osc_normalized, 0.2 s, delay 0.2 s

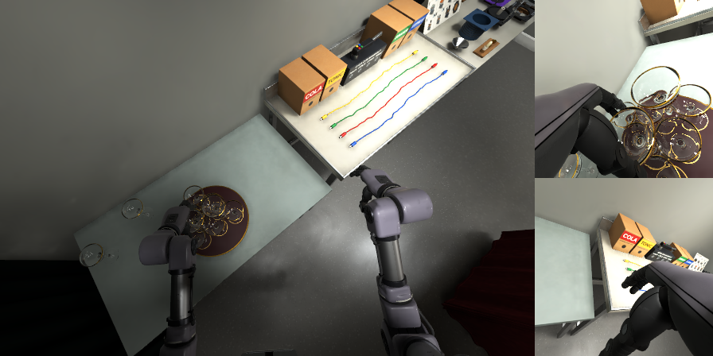R 420 -320 339, 0 0 -100, 100 0 0, 96, tips 15 -8 124, 26 102 125, 5 103 125, -11 40 66, -27 38 60. L 364 269 237, 0 1 -100, -100 -2 0, 88, tips 14 3 125, 25 -101 126, 5 -99 125, -12 -43 56, -28 -40 50. Base. Head -3 69. Camera 216 -3 1011, 36 -2 -93, -5 -100 0

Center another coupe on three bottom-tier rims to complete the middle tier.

[0.000, 0.000, 0.000, 0.000, 0.000, 0.000, -1.00, 0.000, 0.000, 0.000, 0.000, 0.000, 0.000, 0.000, 0.000, 0.000, 0.000, 0.000, 0.000, 0.000, 0.000, 0.000, -0.026, 0.116, 0.099, 0.000, -0.001, 0.051, -1.00, 0.000, 0.000, 0.000, 0.000, 0.000, 0.000, 0.000, 0.000, 0.000, 0.001, 0.001, 0.017, 0.001, 0.005, 0.021, 0.000, 0.000, 0.000, 0.000, 0.000]
